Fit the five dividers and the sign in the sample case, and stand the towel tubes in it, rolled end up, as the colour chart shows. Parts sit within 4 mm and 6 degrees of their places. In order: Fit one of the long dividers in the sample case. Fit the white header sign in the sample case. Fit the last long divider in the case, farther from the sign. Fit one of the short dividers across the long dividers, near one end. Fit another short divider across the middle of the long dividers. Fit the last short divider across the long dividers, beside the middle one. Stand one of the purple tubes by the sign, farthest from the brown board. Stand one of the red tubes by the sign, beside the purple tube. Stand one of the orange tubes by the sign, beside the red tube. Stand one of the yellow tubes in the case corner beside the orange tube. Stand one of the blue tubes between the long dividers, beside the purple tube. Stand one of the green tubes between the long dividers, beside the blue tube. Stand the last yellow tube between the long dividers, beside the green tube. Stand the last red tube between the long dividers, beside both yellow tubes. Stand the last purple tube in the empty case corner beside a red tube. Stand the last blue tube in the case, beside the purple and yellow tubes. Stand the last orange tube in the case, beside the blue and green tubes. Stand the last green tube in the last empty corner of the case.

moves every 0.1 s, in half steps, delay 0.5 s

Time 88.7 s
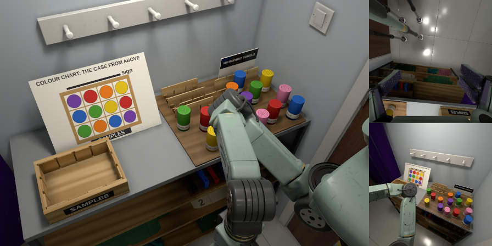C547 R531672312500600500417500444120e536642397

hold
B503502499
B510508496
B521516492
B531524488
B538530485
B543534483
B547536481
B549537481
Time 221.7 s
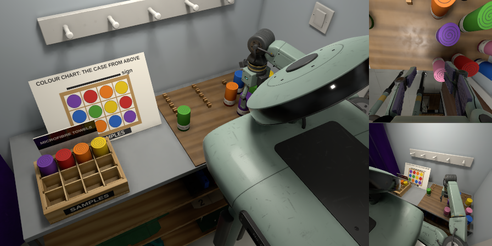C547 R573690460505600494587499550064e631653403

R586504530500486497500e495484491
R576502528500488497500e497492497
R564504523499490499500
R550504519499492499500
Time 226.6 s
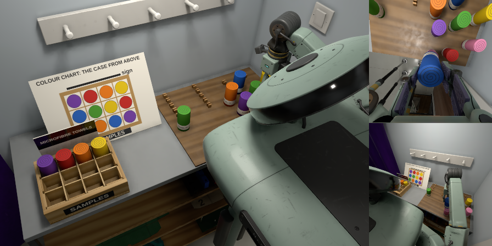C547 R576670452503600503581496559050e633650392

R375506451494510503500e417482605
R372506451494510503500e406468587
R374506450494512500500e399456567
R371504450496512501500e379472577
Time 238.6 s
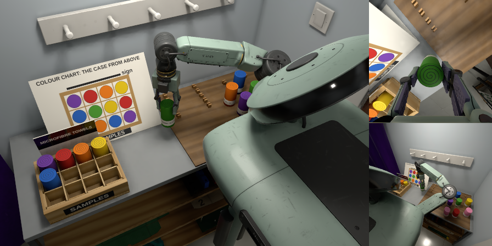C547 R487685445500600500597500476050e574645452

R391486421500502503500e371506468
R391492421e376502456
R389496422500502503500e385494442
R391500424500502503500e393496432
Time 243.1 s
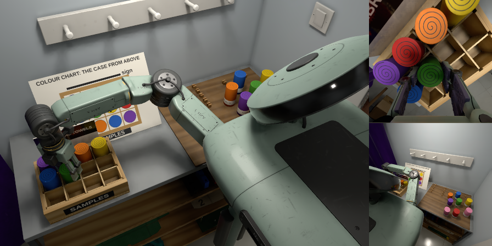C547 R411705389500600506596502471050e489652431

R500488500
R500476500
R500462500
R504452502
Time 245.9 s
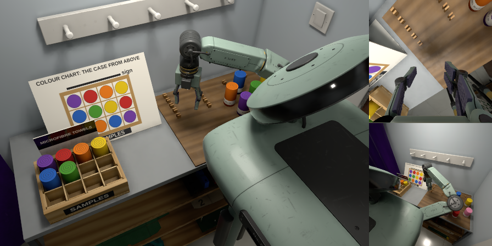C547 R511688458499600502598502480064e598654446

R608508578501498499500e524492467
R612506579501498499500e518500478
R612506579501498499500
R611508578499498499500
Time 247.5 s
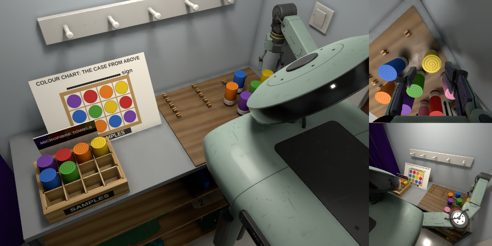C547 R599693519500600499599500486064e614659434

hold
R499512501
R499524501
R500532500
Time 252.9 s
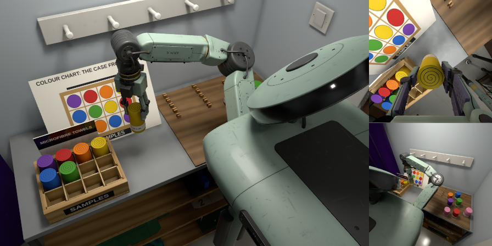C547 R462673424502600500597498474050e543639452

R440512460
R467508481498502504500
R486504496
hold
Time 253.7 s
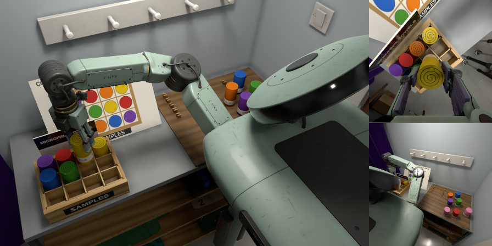C547 R425677396501600500596499471050e502640435

hold
R499514499
R500530497
R501548499
R500560500
R500556500
R500542500
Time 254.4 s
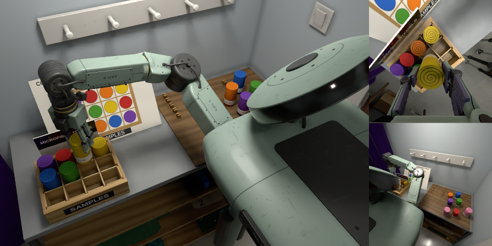C547 R425677396500600499596500471050e502641436

R500542500
R500550500
R500554500
R500552500e495528513
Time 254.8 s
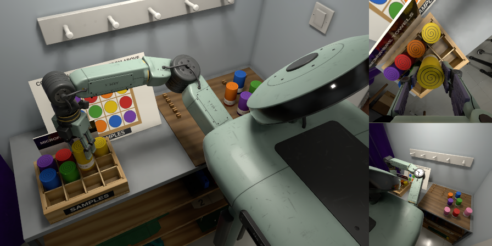C547 R425687396500600500596500471050e502644438

R500536500
R500520500
hold
R500502500
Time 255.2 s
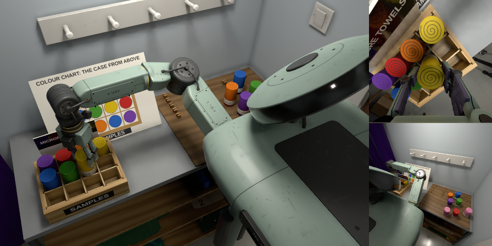C547 R425698396500600500596500471050e502648441

hold
hold
R500502500501500499514
hold
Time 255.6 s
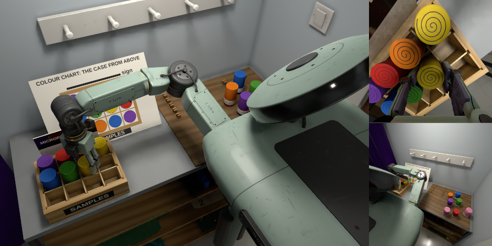C547 R424706396500600499596500471050e502652443

R500502500500500500500
hold
hold
R500498500
R500492500
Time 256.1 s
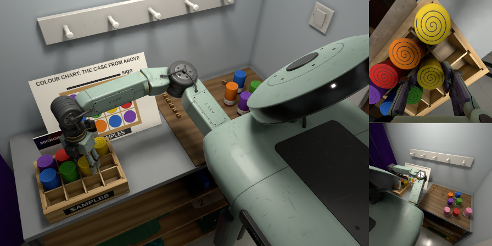C547 R424706396501600500596499471053e501652442

R500482500
R500470500
R500458500
R507452502
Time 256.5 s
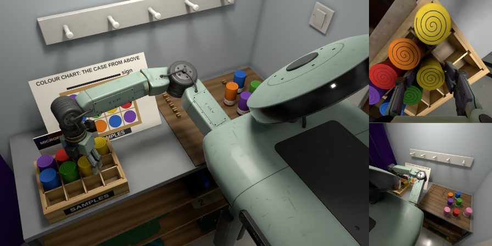C547 R424706396500600500596500471064e501652442

R517454504500498500500
R532464512
R550470519500498500500
R567478529500498500500
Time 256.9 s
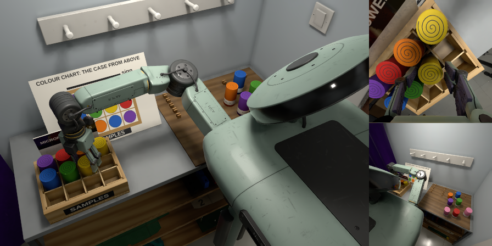C547 R425701396500600500596500471064e502651442

R582482534e575496538
R592488539e586504541
R601492543
R608494545
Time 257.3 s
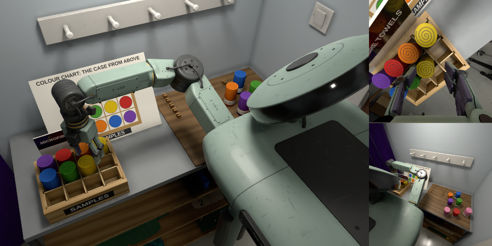C547 R430692398500600500596500472064e506646442

R614496548
R616498551e618528529
R622500554e626538523
R621502553e627540512
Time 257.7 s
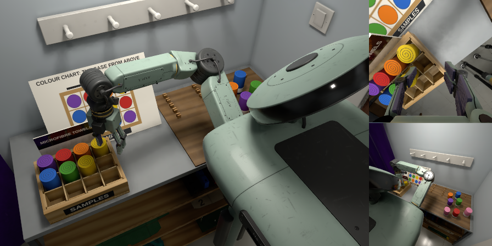C547 R448689405499600500596501473064e522645450

R625504554e640530494
R625504554e647518472
R623504553e654508450
R625504554e655500427
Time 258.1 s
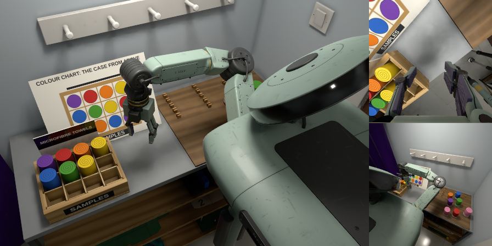C547 R473688416499600500596501473064e548648457

R628504554e649492403
R626504553e636494391
R622506551e613498387
R623506556e598502385
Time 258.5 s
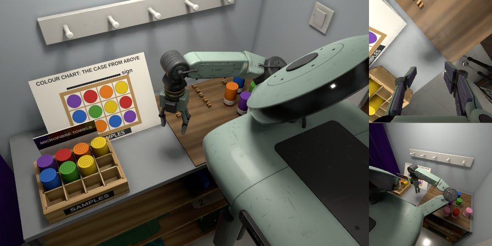C547 R500688428499600500596501473064e578655456

R622506554501502499500e576500388
R622506554e559494390
R622506554e546496399
R616506551e530498419
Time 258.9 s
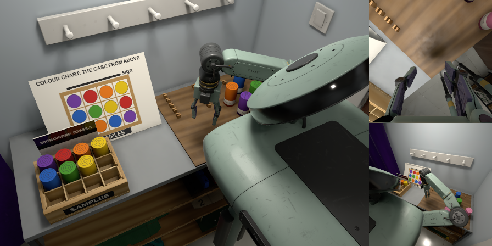C547 R527689439499600500596501473064e611655436

R616506551e522496429
R609506549e514492441
R601504546500502497500
R594504542
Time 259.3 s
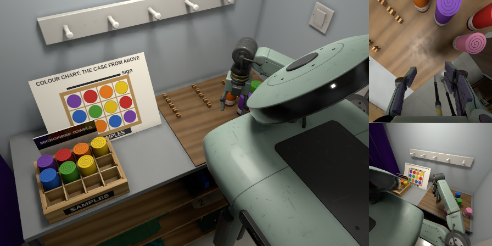C547 R554691451499600500596501472064e629655411

R583506538e508512488
R569504532e500488482
R551504524e497480481
R533502516
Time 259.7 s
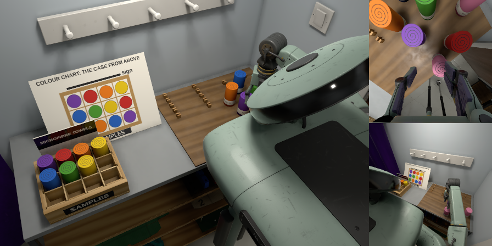C547 R578692461499600500596501472064e634655396

R514500509
R503500503
hold
hold
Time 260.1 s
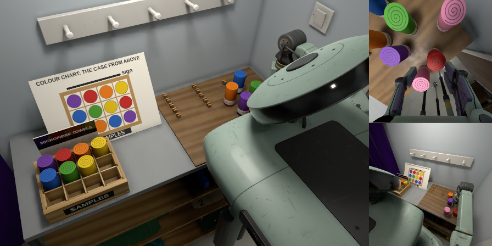C547 R595693468500600499596500471064e635656392

hold
hold
hold
R500512500
R500524500
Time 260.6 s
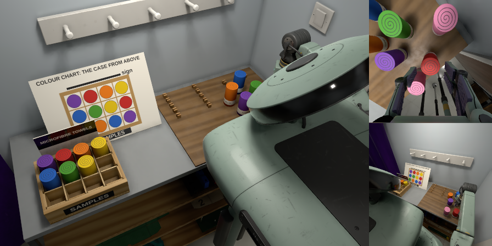C547 R598693470500600500596500471064e635655391

R500530500
R500532500501500501500
R500536500
R500534500
R500530500
R500524500
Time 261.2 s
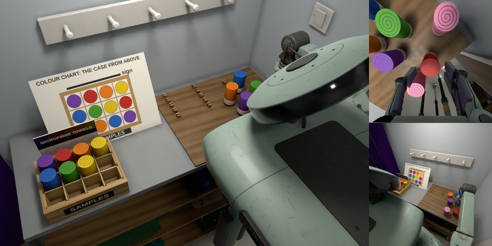C547 R598696470500600500596500471064e635656391

hold
R499504499
hold
R500500500
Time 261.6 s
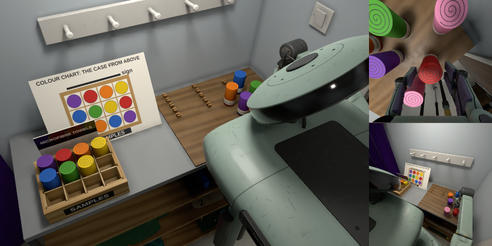C547 R598703470500600500596500471064e637659390

R501500501500500500480
hold
hold
hold
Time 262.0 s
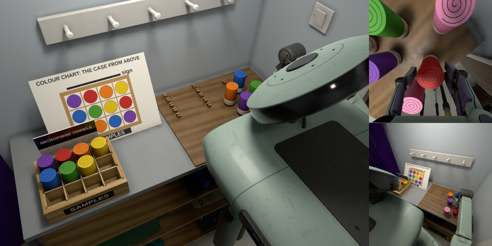C547 R597706470500600500596500471064e637661390

hold
hold
R499498499500500500491
R500486500
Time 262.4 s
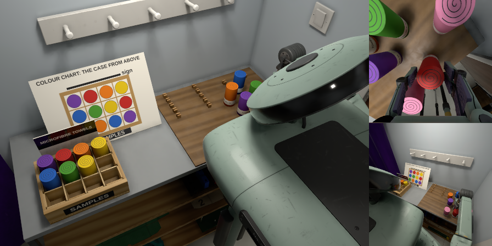C547 R598706470500600500596500471057e637661390

R500470500
R500452500
R496436501
R481422509501500499500
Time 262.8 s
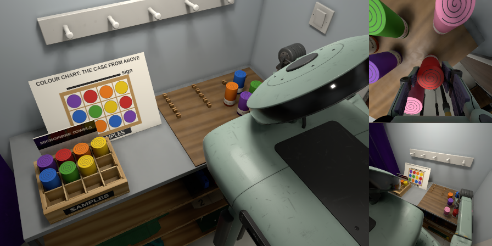C547 R598706470500600500596500471050e637661390

R461416516503502497500
R438418513504502499500e476472546
R419422503504500499500e480490558
R404436490504500499500e478496563
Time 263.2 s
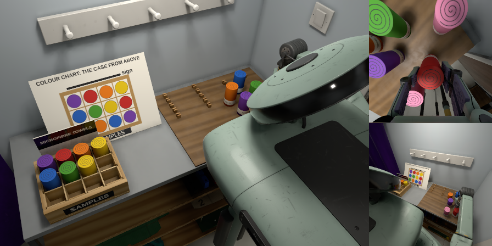C547 R597700470500600500596500471050e636658390

R389450476e474496564
R379464461e470496568
R378474454e465496569
R377484447e458496573
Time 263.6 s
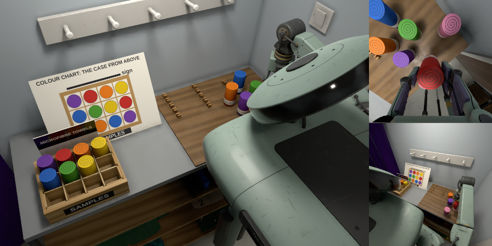C547 R589682472501600503595500470050e632650396

R375492443e450496575
R378498443e443488571
R378502440497500503500e432478565
R378504440e427464550
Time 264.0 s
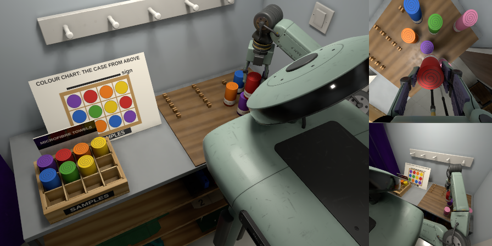C547 R566671467502600505595500470050e626648410

R380506439497500503500e423452537
R379508437e413458541
R381510437497500503500e396492567
R380510439e379510577
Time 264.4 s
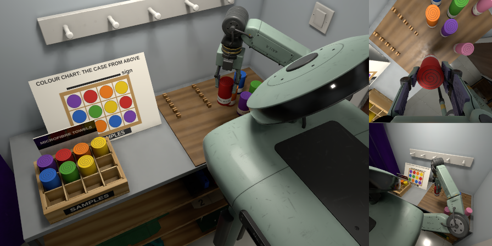C547 R539668455502600505595499470050e615646426

R377512439497498503500e369506564
R379512437e363506548
R380512436499500501500e354514541
R379512437e357512524
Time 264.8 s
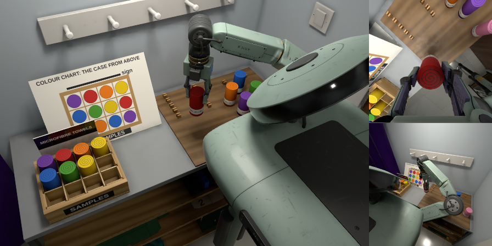C547 R513669442502600504595499470050e597637436

R380514439497500503500e361512507
R381514437e364514496
R381516440e374506480
R390514444e391496466
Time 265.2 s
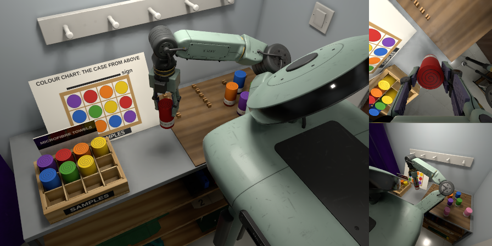C547 R487671428501600502596499471050e569638449

R406512453e412496466
R431512468
R454510482
R476506495
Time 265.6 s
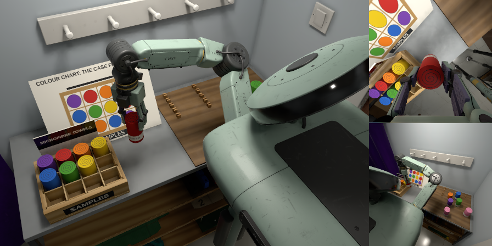C547 R461674414502600501596499471050e538640452

R492502500500500503500
hold
R501500501
hold
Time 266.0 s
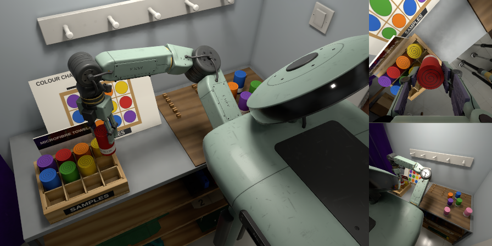C547 R441677404502600501596499471050e517639444

hold
hold
R501514501
R501530501
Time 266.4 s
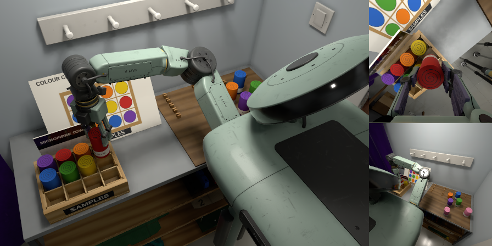C547 R438677403500600501596500471050e515639443

R501550501
R500560500
R500554500
R500542500
R500542500
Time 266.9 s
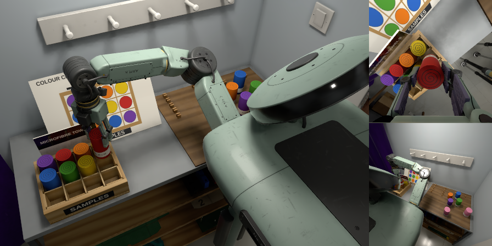C547 R438679403500600501596500471050e515640444

R500552500e498528513
R500552500
R500550500
R500534500
